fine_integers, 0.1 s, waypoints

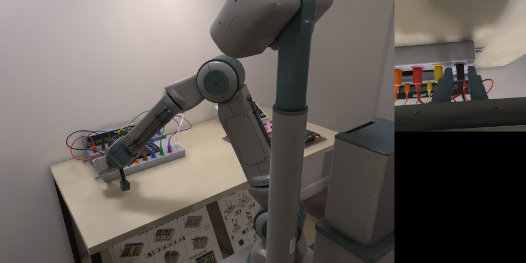R 581 267 53, 81 0 -58, 0 100 0, 22. Base. Camera -393 517 570, 78 -49 -39, -55 -84 -5
58076,26697,5261,-3,21948,0,2201,0,0,0

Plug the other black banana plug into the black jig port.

58116,26725,5210,-65,22056,-30,2530,-4,1,2
